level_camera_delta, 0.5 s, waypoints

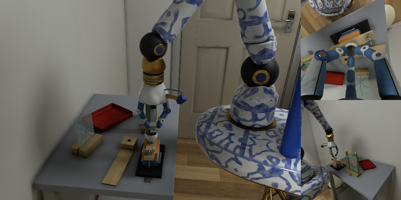R 8 467 738, 0 100 2, -87 1 -49, 18, tips 0 -17 147, 15 9 147, -15 9 147. Base. Camera 608, 0 46 89, 100 0 0

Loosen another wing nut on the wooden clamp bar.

R504502524494621499499t500500500i499499500m500500500 B500500500
